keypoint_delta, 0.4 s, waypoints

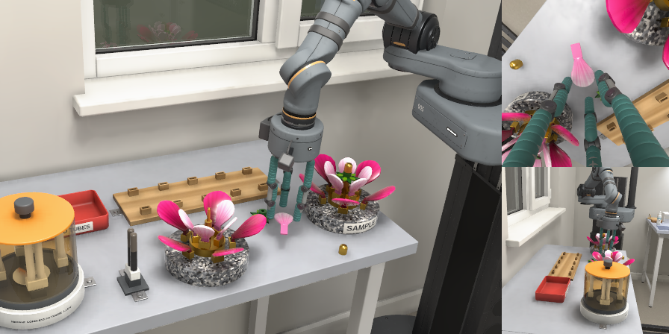R 118 685 1115, -3 100 5, -87 0 -49, 45. Base. Camera 746, 3 47 88, 100 -7 0

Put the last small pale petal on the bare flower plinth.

R481475509439463594470475591
